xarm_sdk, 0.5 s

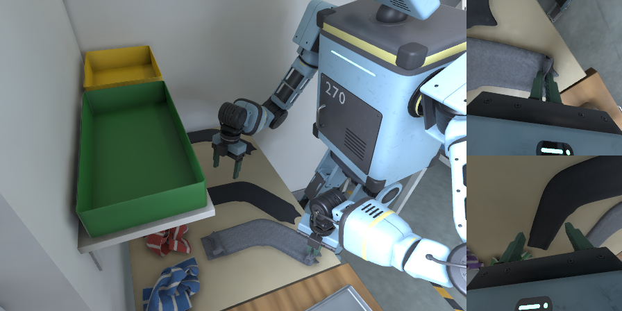R 422 -125 874, 15 9 -98, -49 87 1, 80. L 272 220 796, -1 0 -100, -58 82 1, 8. Base. Camera 669 553 1553, -29 -71 -65, -93 36 1
right.set_servo_cartesian([422.1, -124.6, 873.8, 179.4, 10.0, -150.8])
right.set_gripper_position(620)
left.set_servo_cartesian([272.5, 219.7, 795.8, 179.7, -0.7, -144.7])
left.set_gripper_position(58)
base.move(0.0, 0.0, 0.0)

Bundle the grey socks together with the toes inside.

right.set_servo_cartesian([421.9, -125.1, 873.4, 179.3, 10.0, -150.8])
left.set_servo_cartesian([275.1, 217.2, 795.9, 179.5, -0.8, -144.4])
left.set_gripper_position(63)
